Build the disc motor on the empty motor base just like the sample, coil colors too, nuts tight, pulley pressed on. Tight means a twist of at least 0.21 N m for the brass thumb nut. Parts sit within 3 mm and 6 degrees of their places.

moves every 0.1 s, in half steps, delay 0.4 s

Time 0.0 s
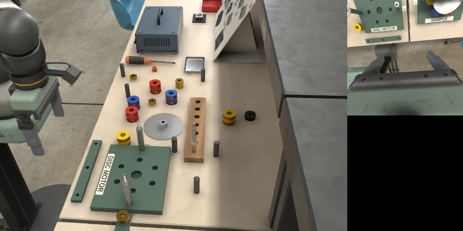C539 R429629393500600500489500401110e368564460

hold
R508506514
R518514536
R530522559
R539528575
R543532585500500497500
R544534589500500497460
R544534589499500498460
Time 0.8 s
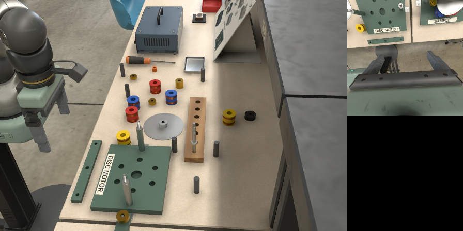C539 R431632398500600500489500401110e368563462

R547534589499500498460
R546534588502500499474
R544534589502500499500
R546534588500500497500
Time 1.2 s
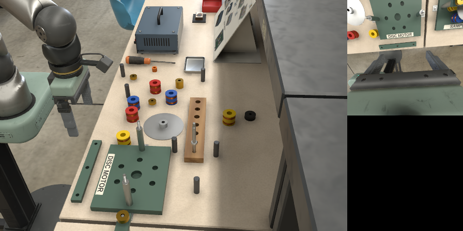C539 R441639417501600500489500401089e370561470

R544532589
R545534586500500497500e520504503
R546536588e523506501
R546534588500500497500e528508502
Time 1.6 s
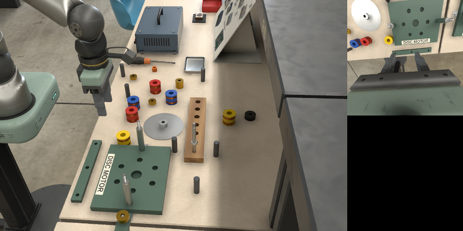C539 R451647437502600500489500401048e372560475

R545534591
R544534589500500497500
R546534588
R546534588500500497500
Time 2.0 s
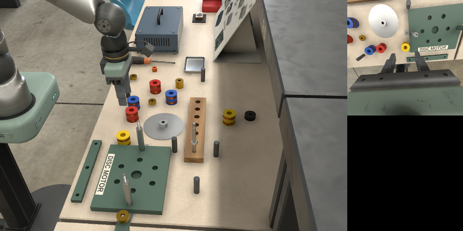C539 R461654456504600499489500401048e377560476

R546534588
R546534588
R544534589500500497500
R546534588
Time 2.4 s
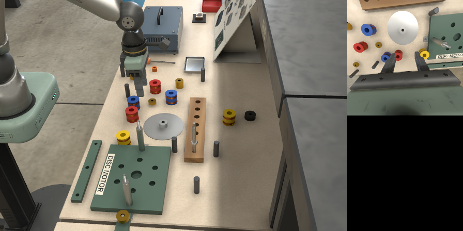C539 R471662476505600499489500401048e385563477

R546534588
R546534588500500497500e558534522
R544534589
R543536587500498497500
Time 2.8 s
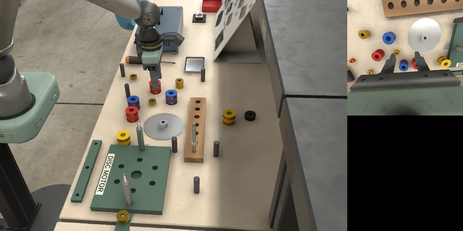C539 R481669496506600499489500401048e397568481

R545538586
R536538568499500498500
R523538545
R512528523500500497500
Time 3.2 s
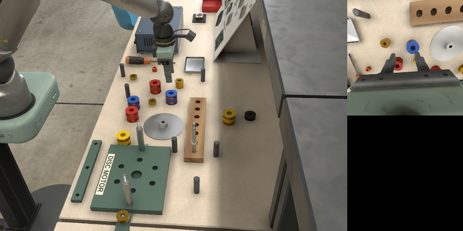C539 R491677515507600499489500401048e410575486

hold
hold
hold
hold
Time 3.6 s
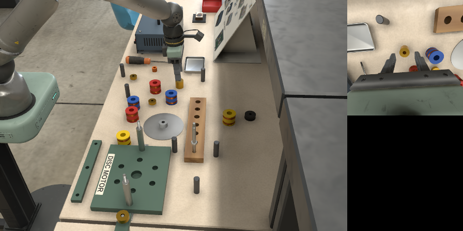C539 R498686528508600499490500401048e421584494

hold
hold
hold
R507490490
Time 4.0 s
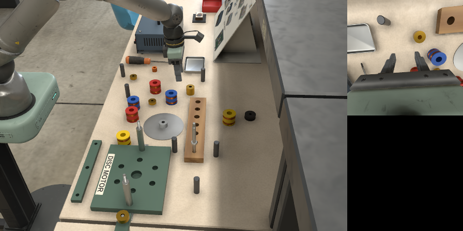C539 R498686529509600499490500401048e421584495

R520484476
R537492456
R550506442
R545512446
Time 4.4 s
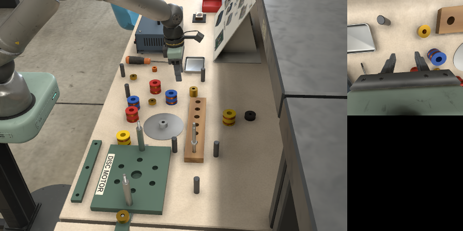C539 R498686529509600499490500401048e421584495

R534510461
R516504478
hold
hold
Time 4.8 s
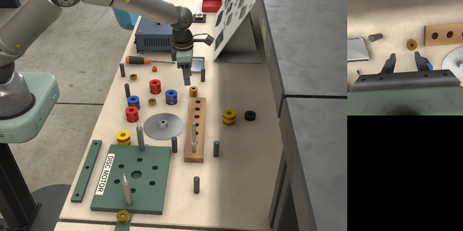C539 R507685518509600499490500401048e424588491

R501500502
R502504499
R502518499
R502534499
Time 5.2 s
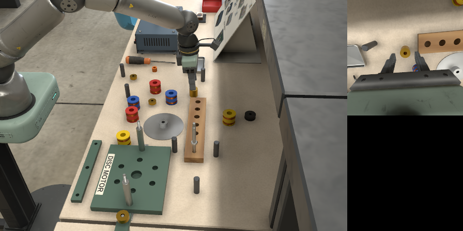C539 R510686515509600499490500401048e426591489

R501536502e513518493
R501528502
R499514498
hold
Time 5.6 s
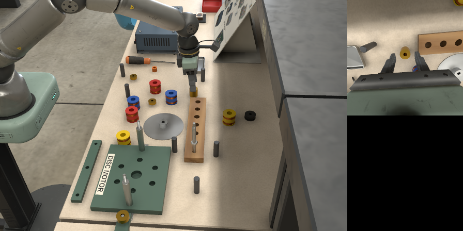C539 R510689514509600499490500401048e427591489

R500500500
R500500500500500500460
R500500500500500500460
R500500500500500500470
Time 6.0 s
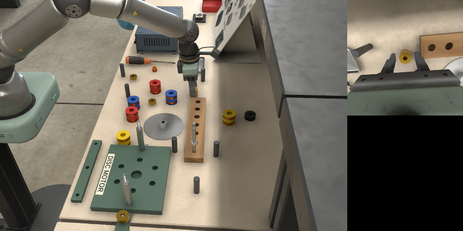C539 R510694515509600499490500401048e429594488

hold
hold
hold
R502482499
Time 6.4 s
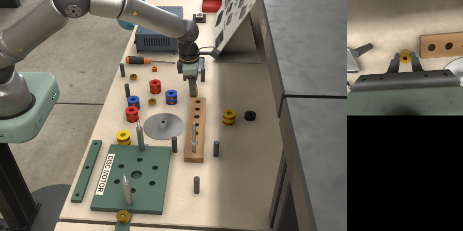C539 R510694514509600499490500401027e429594488

R501460494
R498444477
R497438458
R495444432
R495456415
R496474402
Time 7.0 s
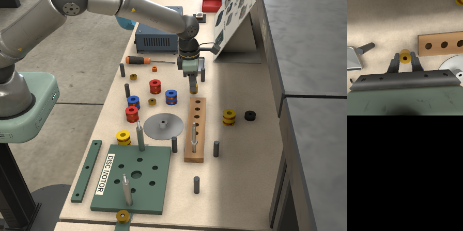C539 R510688514509600499490500401027e428593488

R495484400
R492490400
R488492398e481500450
R482494400
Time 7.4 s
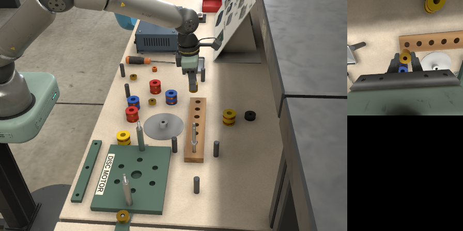C539 R509677497509600499490500401027e422587482

R476496401
R467494406
R458494407
R449494411
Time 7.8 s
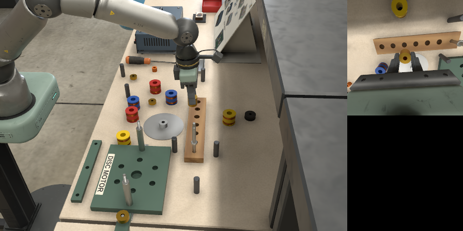C539 R507675475509600499490500401027e418586471

R445496416
R438494421
R431496424e448480469
R428498426
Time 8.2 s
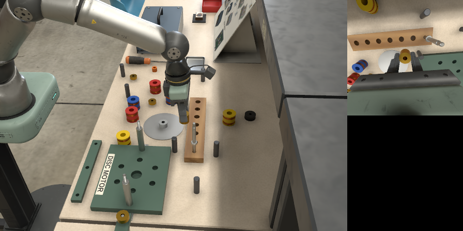C539 R499674454509600499490500401027e411584463

R427504429
R429514435
R433526437
R447540450
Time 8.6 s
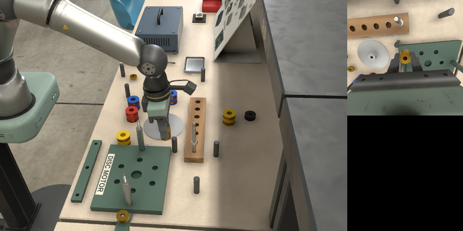C539 R485674436509600499490500401027e400580456

R464550467
R482546481
R491534491
R497518500
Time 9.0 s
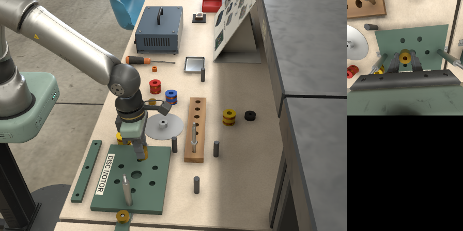C539 R470678422509600499490500401027e390577451

hold
R500498500
hold
hold
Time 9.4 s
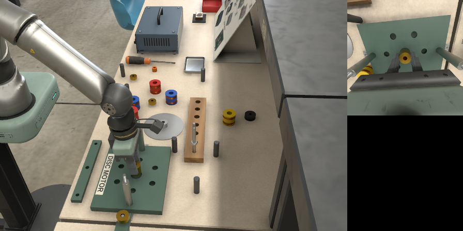C539 R466687419509600499490500401027e390580447

hold
R500502500
R500506500
R498508501
R498508501
R500508500
R500510500
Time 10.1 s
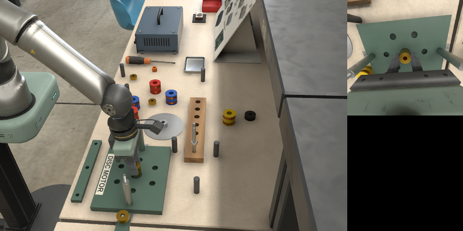C539 R466688419509600499490500401027e390580447

R500508500
R500508500
R500508500
R500508500
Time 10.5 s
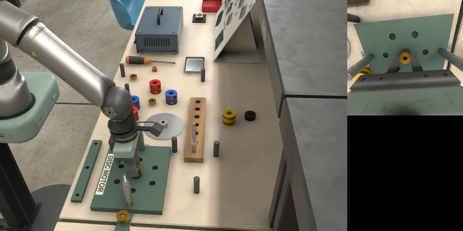C539 R466690419509600499490500401027e390580446

R500504500
hold
R500502500
hold
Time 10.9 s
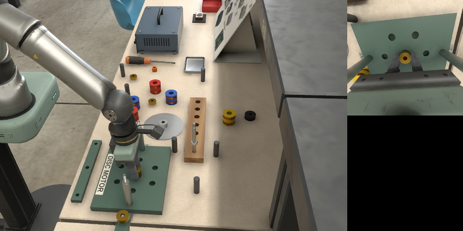C539 R466692419509600499490500401027e391581446

hold
R500500500
hold
hold
hold
R500500500500500500510
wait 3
R500494500
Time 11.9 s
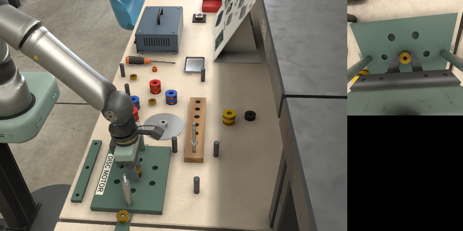C539 R466692419509600499490500401028e391582445

R500478500
R502462503500502500500
R511452512501504502500
R527450525500510503500
R548458542501518504500
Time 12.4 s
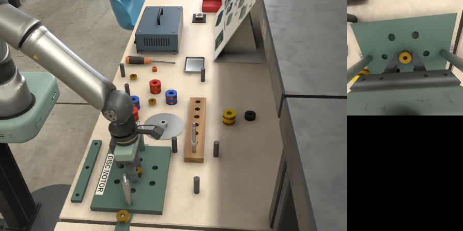C539 R466691419509600499490500401037e391581446

R561470557502524506500
R567482563502528506500
R568490564502528506497
R567496563502524506500
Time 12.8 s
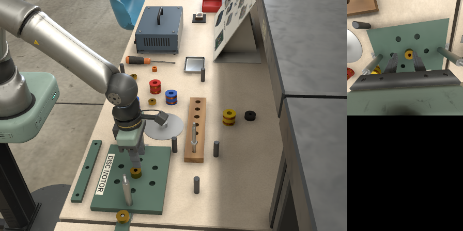C539 R470681423508600499484500401037e391578450

R558504554502520506500
R541514540502514503500
R522518521501506502500
R507510507
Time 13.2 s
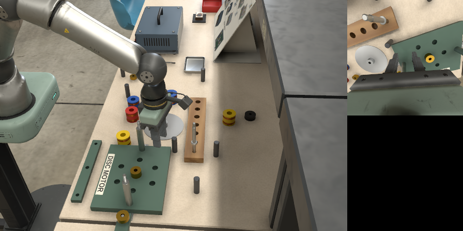C539 R485677436503600499464500407034e402580457

hold
hold
R500500500
R501510502
